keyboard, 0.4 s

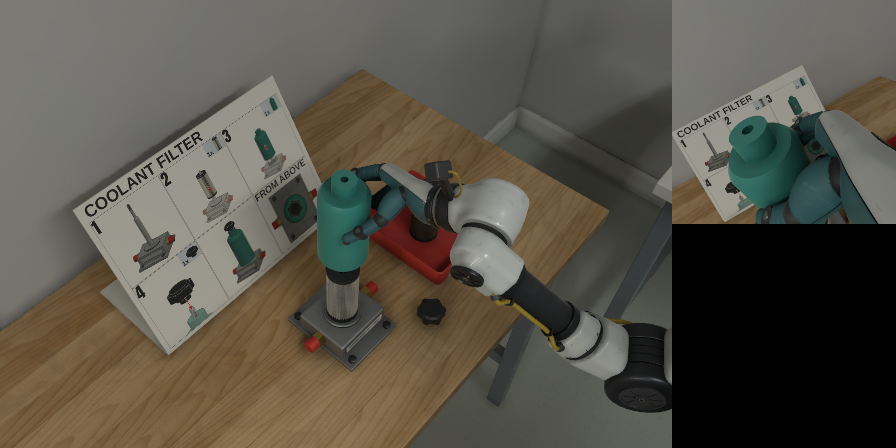R 16 794 663, -83 54 -13, -16 -1 99, 69, tips 15 3 125, 23 86 126, 5 87 125, -10 43 56, -22 41 51. Base. Camera 1945, 0 78 63, 100 0 0

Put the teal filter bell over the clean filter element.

> f81 w1 x15 thumb -1 0 -1
